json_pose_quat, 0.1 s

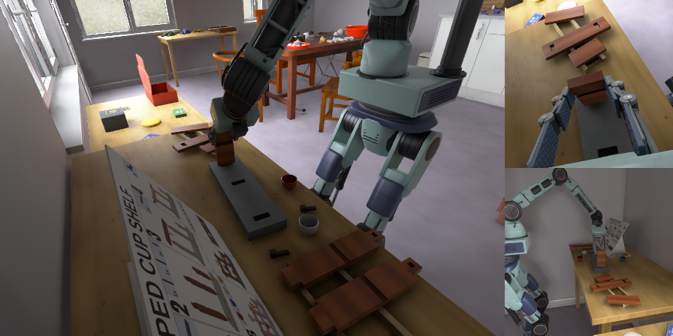R 535 -102 129, -12 -70 -70, -98 18 0, 52. Base. Camera 824 525 459, -43 -73 -54, -84 54 -5
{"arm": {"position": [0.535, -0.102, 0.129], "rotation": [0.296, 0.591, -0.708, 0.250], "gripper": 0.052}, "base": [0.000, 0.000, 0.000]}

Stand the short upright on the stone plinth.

{"arm": {"position": [0.536, -0.102, 0.119], "rotation": [0.293, 0.593, -0.708, 0.247], "gripper": 0.042}}
